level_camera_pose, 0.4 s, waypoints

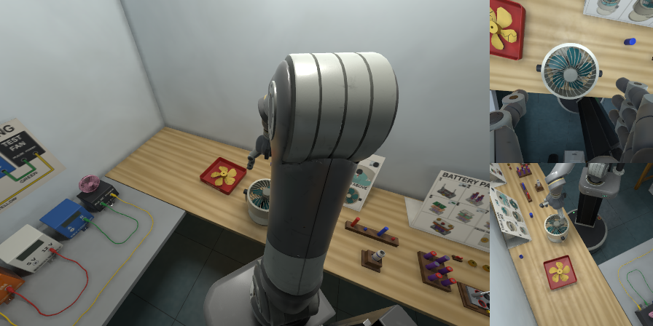R 99 574 516, 4 100 -1, 94 -4 -35, 139, tips 0 -84 176, 30 79 179, 0 78 179, -30 79 179. Base. Head -27 46. Camera 891, 0 72 70, 100 0 0
R525643379504600499594496465139t500500500i500500500m500500500r500500500 B500500500 E500500

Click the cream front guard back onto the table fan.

R525641379504600498594495465152t500490500i500512499m500512499r500512499
